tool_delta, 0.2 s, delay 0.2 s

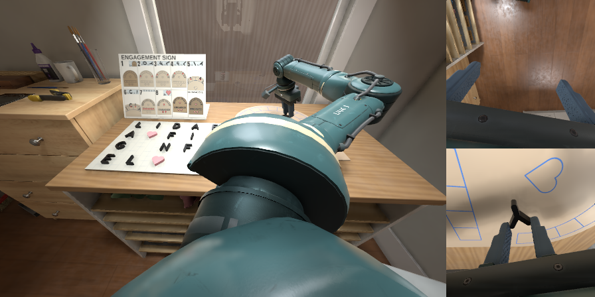R 298 312 623, 37 92 11, -31 2 95, 29. L -386 61 -143, 0 100 0, -31 0 -95, 110. Base. Head -72 40. Camera 1197, 0 64 76, 100 0 0

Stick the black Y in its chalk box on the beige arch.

R407496553506500515471 L500500500 B500500500
